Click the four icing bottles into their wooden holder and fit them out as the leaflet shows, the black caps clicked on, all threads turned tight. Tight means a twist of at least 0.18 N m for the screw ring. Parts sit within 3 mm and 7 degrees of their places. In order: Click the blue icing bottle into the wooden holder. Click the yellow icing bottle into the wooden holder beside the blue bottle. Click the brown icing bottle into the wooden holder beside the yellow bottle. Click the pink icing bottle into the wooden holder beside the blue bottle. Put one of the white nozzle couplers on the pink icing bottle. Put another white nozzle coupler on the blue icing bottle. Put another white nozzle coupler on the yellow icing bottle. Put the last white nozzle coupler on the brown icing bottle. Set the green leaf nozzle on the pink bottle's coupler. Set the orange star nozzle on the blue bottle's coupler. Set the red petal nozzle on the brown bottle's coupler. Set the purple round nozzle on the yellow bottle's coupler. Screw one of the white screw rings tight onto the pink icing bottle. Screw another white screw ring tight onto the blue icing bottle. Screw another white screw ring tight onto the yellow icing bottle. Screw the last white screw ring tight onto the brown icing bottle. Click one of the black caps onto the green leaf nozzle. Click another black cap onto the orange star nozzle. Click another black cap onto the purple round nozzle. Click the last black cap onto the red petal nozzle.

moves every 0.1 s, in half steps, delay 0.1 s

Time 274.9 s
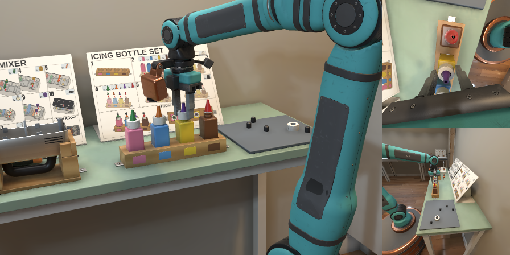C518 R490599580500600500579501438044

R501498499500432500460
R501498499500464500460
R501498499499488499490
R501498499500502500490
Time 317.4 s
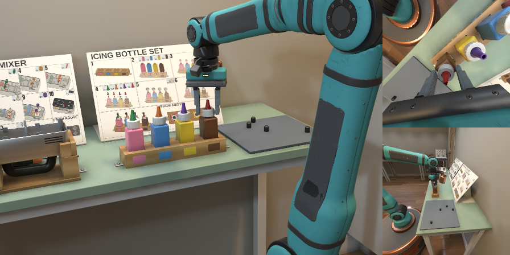C518 R507599587500600500400500503045

R501498499500352500500
R501498499500352500500
R501498499499352501500
R500498500499352501500
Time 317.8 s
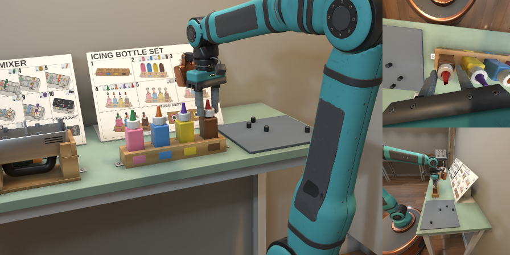C518 R507599587501600500429501429045

R501498499499352501500
R500498500500352500500
R501498499500352500500
R501498499500350500500
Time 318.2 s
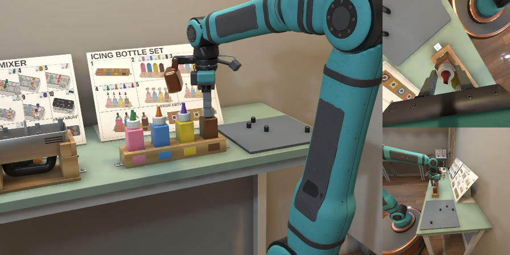C518 R507599587500600500504500400045

R501498499499354501500
R501498499499370501500
R501498499500394500460
R501498499500432500460
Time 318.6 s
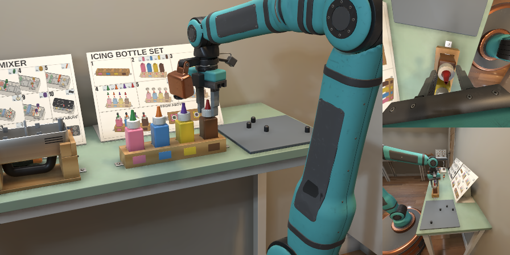C518 R507599587500600500573500431043

R501498499500464500465
hold
R500498500500502500500
R500498500500528500500
